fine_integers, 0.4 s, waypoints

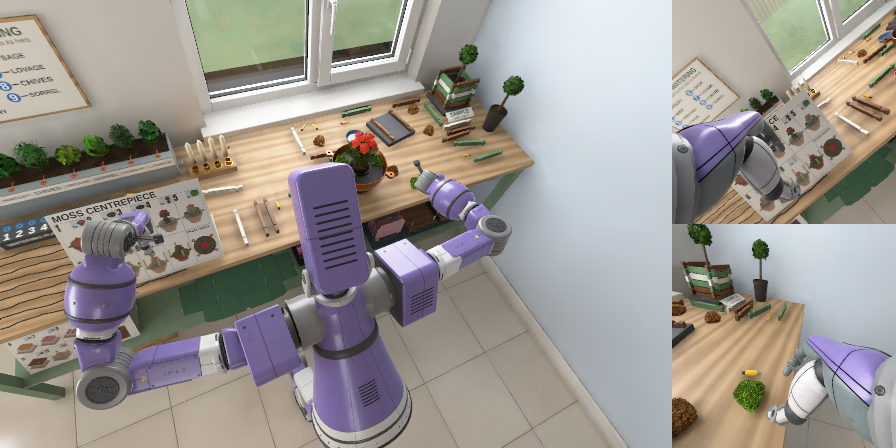R 455 -607 876, 43 -5 -90, -11 -99 1, 33, tips 15 14 124, 15 80 125, 7 43 74, -10 40 66. L 422 370 1134, 0 0 -100, -99 15 0, 33, tips 15 -14 124, 15 -80 125, 7 -44 74, -10 -40 66. Base. Camera -145 194 1947, 45 -30 -84, -43 -90 9
45527,-60739,87611,30287,-1600,6961,3250,1515,1404,12417,1491,7963,12527,652,4346,7398,-1004,4037,6634,42209,36982,113373,-20436,23805,20,3294,1479,-1376,12415,1466,-7976,12543,657,-4365,7436,-994,-4036,6587,0,0,0

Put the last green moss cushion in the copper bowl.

51197,-61612,82516,30150,-2398,6948,3279,1528,1385,12418,1495,7924,12526,653,4347,7408,-1003,4037,6644,42213,36987,113368,-20437,23805,21,3306,1486,-1373,12416,1467,-7992,12544,660,-4370,7365,-994,-4018,6538,5,-7,1
